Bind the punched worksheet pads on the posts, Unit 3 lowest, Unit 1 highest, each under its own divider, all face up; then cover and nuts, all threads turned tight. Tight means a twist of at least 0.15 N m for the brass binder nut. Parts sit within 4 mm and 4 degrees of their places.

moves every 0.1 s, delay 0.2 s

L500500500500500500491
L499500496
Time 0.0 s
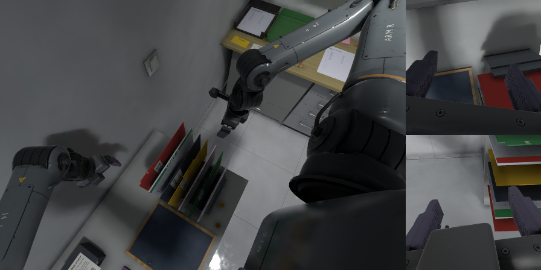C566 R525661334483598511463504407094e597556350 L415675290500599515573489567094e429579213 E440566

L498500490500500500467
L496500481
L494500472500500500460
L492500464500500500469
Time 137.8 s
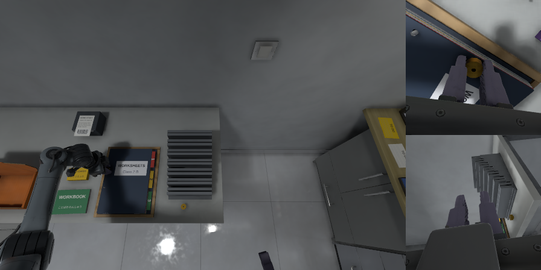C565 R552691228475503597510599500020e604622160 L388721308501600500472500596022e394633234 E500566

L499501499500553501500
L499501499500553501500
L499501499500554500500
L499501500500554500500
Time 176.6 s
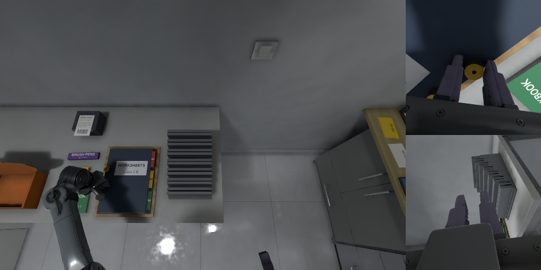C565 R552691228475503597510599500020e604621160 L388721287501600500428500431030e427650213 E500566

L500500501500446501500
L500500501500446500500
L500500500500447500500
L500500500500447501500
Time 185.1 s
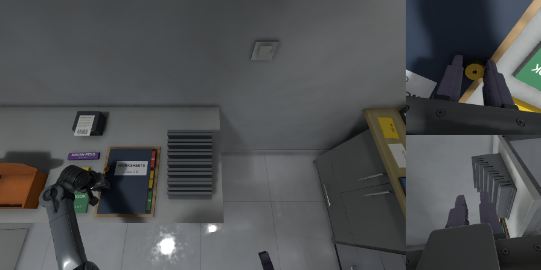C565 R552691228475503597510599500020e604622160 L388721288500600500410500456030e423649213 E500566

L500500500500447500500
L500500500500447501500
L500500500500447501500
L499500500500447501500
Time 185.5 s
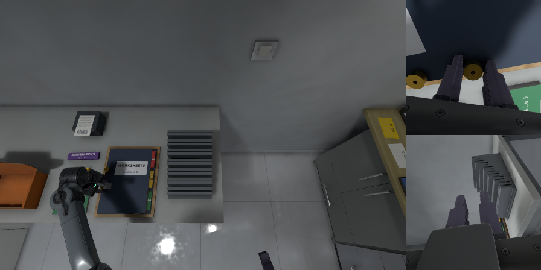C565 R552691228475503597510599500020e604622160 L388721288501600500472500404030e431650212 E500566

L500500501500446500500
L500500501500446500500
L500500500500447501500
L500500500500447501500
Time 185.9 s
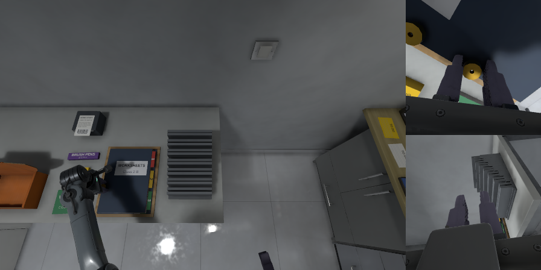C565 R552691228475503597510599500020e604622160 L388721288501600500552500414030e435650212 E500566

L500500500500446500500e503500504
L500500500500446500500
L499500500500447500500
L500500501500447500500
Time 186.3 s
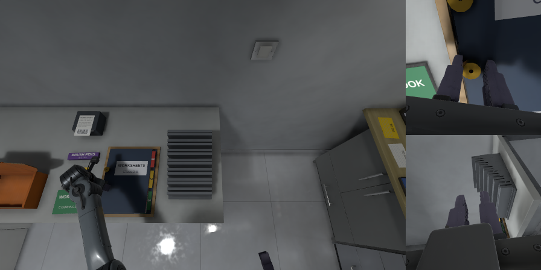C565 R552691228475503597510599500020e604622160 L388721288500600500596500470030e438650214 E500566

L500500500499450500500
L500500500499470500500
L500500500499490501500
hold
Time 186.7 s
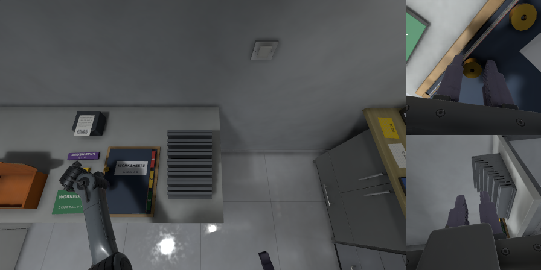C565 R552691228475503597510599500020e604622160 L388721288500600501587499550030e440650219 E500566

L500500499500501500470
hold
L500500500
hold
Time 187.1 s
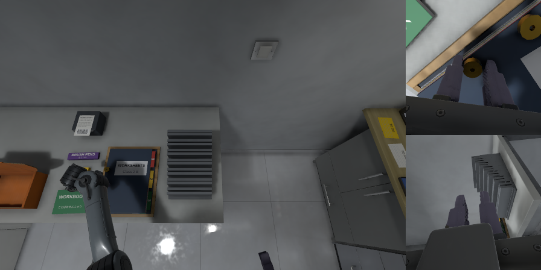C565 R552691228475503597510599500020e604622160 L388721288500600500576500565030e439650220 E500566

hold
hold
L501500501500504500500
L500500501500523500500
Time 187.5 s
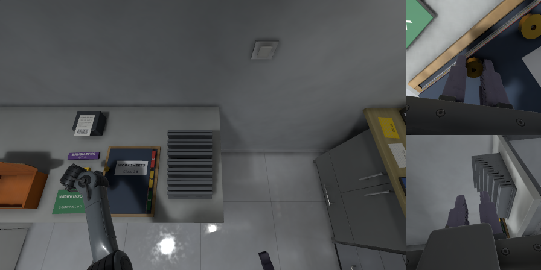C565 R552691228475503597510599500020e604622160 L388721287500600500577500564022e439650220 E500566

L501500501500543500500
L501500501500552500500
L501500501500554500500
L501500501500554500500
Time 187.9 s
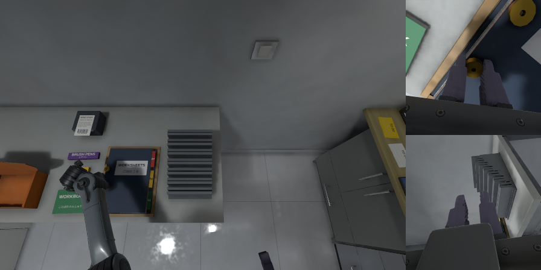C565 R552691228475503597510599500020e604622160 L388721287500600500594500535022e439650217 E500566

L502500501500554500500
L502500501500554500500
L503500501500554500500
L503500501500554500500
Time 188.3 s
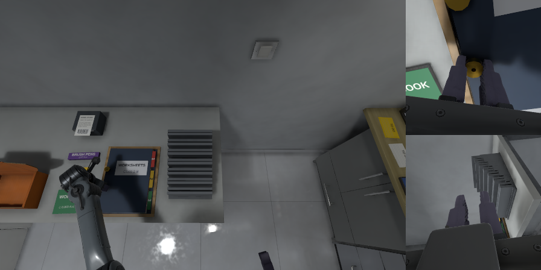C565 R552691228475503597510599500020e604621160 L387721287500600500589500454022e437650213 E500566

L504500501500554500500
L504500501500554500500e488500498
L504500500500554500500
L504500500499554500500
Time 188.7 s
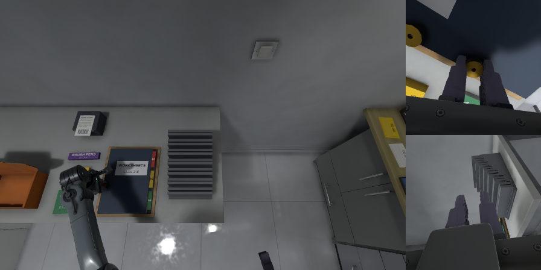C565 R552691228475503597510599500020e604621160 L387721288500600500526500403022e434650212 E500566

L504500499499554500500
L504500499499554499500
L504501499499554499500
L503500498499554500500
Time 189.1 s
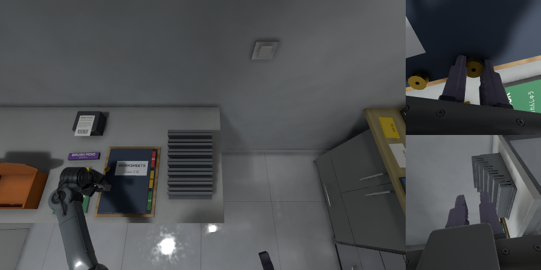C565 R552691228475503597510599500020e605621160 L387721288499600501446500416022e428650211 E500566

L503500498499554500500e474494503
L503501498499554500500
L502501498499554500500
L502501498499554500500
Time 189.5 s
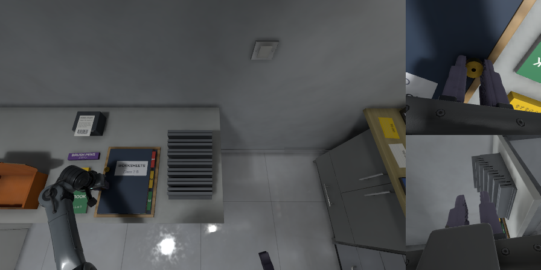C565 R552691228475503597510599500020e604621160 L387721288500600501401500483022e419648213 E500566

L502501498499554500500
L501501498499553500500
L501501498500553500500
L500501498500554501500e475486501
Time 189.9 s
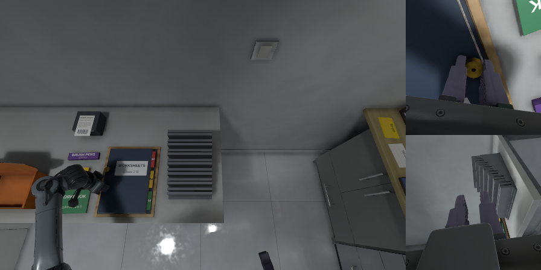C565 R552691228475503597510599500020e604622160 L388721288500600501422500562022e404643213 E500566

L500501498500554501500
L500501499500553500500
L500501499500553500500e480486504
L500501500500554500500
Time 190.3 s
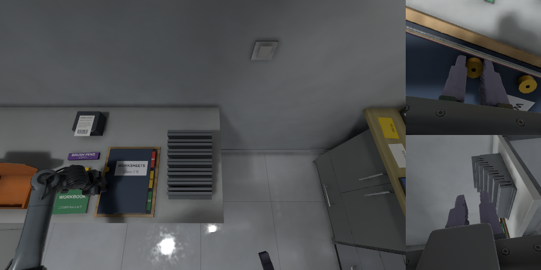C565 R552691228475503597510599500020e604622160 L388721288500600500493500600022e392637214 E500566

L500501500500554500500
L500501500500553500500
L500501501500553500500e487487506
L501501501500554500500
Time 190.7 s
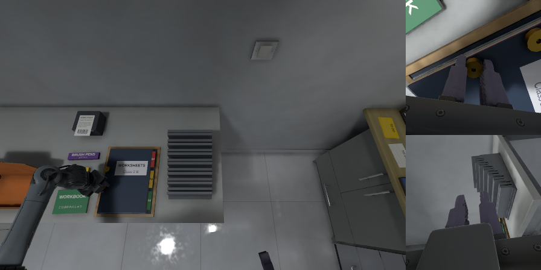C565 R552691228475503597510599500020e604622160 L388721287500600500569500572022e383630216 E500566

L501501501500550500500
L501501501500531500500
hold
hold
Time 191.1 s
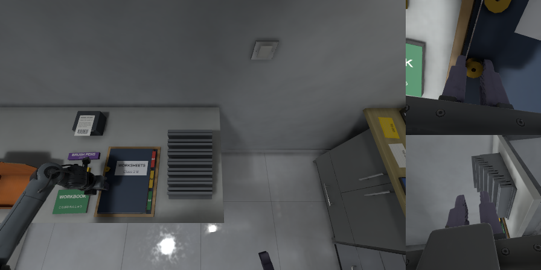C565 R552691228475503597510599500020e604622160 L388721287500600500600500501022e377624219 E500566

L502501501500500500500
hold
L502501501500499500510
L502501501500499500508
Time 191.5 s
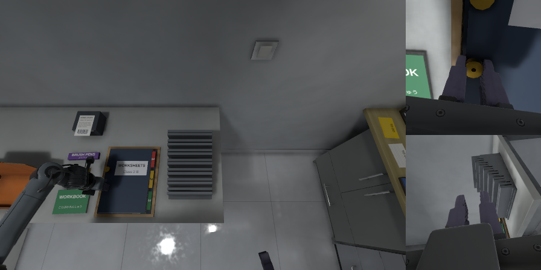C565 R552691228475503597510599500020e604622160 L388721287500600500600500491022e377623220 E500566

hold
hold
hold
hold
L499499502501496500500
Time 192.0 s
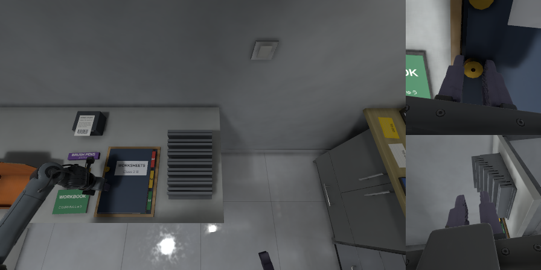C565 R552691228475503597510599500020e604622160 L388722287500600499600500491030e377623220 E500566

L500499501501477500500
L500500500500456500500e512513493
L500500500500447500500
L501500500500446500500
